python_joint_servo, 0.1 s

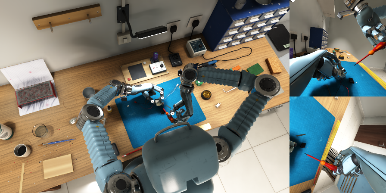R joints 81 84 -76 123 -46 85 -15, 299 -142 183, -8 87 -48, -72 -39 -58, 15, tips 17 73 126, 26 104 127, 7 104 127, -10 65 57, -22 62 51. L joints 81 25 -107 57 13 59 105, 444 -136 53, -72 -28 -63, -19 96 -20, 16, tips 15 -73 127, 27 -104 128, 8 -106 127, -9 -64 58, -22 -62 51. Torso joints 327. Camera 100 156 1187, 32 -19 -93, -34 -94 8
right.servo_j([1.410, 1.465, -1.330, 2.147, -0.803, 1.483, -0.265])
right.gripper.move(0.015)
right.move_thumb(0.017, 0.073, 0.126)
right.move_index(0.026, 0.104, 0.127)
right.move_middle(0.007, 0.104, 0.127)
right.move_ring(-0.010, 0.065, 0.057)
right.move_little(-0.022, 0.062, 0.051)
left.servo_j([1.419, 0.441, -1.870, 0.997, 0.223, 1.026, 1.837])
left.gripper.move(0.016)
left.move_thumb(0.015, -0.073, 0.127)
left.move_index(0.027, -0.104, 0.128)
left.move_middle(0.008, -0.106, 0.127)
left.move_ring(-0.009, -0.064, 0.058)
left.move_little(-0.022, -0.062, 0.051)
torso.move(0.327)

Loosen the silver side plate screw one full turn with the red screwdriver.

right.servo_j([1.468, 1.350, -1.348, 2.091, -0.850, 1.604, -0.217])
right.gripper.move(0.001)
right.move_thumb(0.019, 0.086, 0.121)
right.move_index(0.025, 0.094, 0.125)
right.move_middle(0.006, 0.094, 0.125)
right.move_little(-0.021, 0.062, 0.051)
left.servo_j([1.416, 0.439, -1.873, 0.997, 0.220, 1.019, 1.836])
left.gripper.move(0.002)
left.move_thumb(0.017, -0.088, 0.121)
left.move_index(0.025, -0.094, 0.125)
left.move_middle(0.007, -0.095, 0.125)
left.move_ring(-0.010, -0.064, 0.058)
left.move_little(-0.021, -0.062, 0.051)
